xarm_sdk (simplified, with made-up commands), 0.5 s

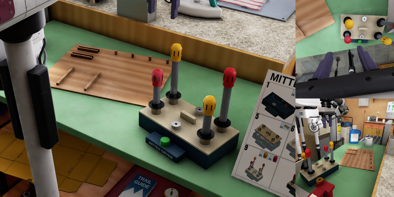R 555 -223 362, 1 0 -100, -7 -100 0, 56. Base. Camera -363 -627 768, 75 36 -56, 45 -90 2
arm.set_servo_cartesian([554.6, -222.7, 361.7, -179.8, -0.3, -4.2])
arm.set_gripper_position(430)
base.move(0.0, 0.0, 0.0)

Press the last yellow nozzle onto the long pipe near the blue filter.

finish()
